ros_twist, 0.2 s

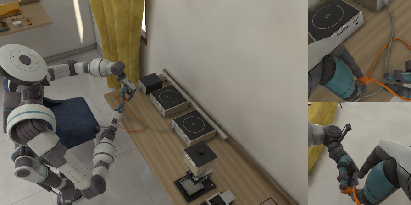R 597 133 123, 65 76 -3, 27 -20 94, 16, tips 21 33 153, 23 83 155, 8 54 93. L 645 193 132, -36 -17 -92, -92 23 32, 1, tips 22 -43 153, 24 -72 155, 9 -56 78. Base. Camera 328 -1290 1561, 24 67 -70, 94 -34 0

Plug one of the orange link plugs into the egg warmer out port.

right_twist: {linear: {x: 0.040, y: 0.083, z: -0.015}, angular: {x: 0.18, y: -0.18, z: -0.24}}
right_gripper: {position: 0.015}
right_thumb: {thumb_x: 0.000, thumb_y: 0.000, thumb_z: 0.000}
right_index: {index_x: 0.000, index_y: 0.000, index_z: 0.000}
right_middle: {middle_x: 0.000, middle_y: 0.000, middle_z: 0.000}
left_twist: {linear: {x: 0.000, y: 0.000, z: 0.000}, angular: {x: 0.00, y: 0.00, z: 0.00}}
left_gripper: {position: 0.000}
left_thumb: {thumb_x: 0.000, thumb_y: 0.000, thumb_z: 0.000}
left_index: {index_x: 0.000, index_y: 0.000, index_z: 0.000}
left_middle: {middle_x: 0.000, middle_y: 0.000, middle_z: 0.000}
cmd_vel: {linear: {x: 0.000, y: 0.000}, angular: {z: 0.00}}
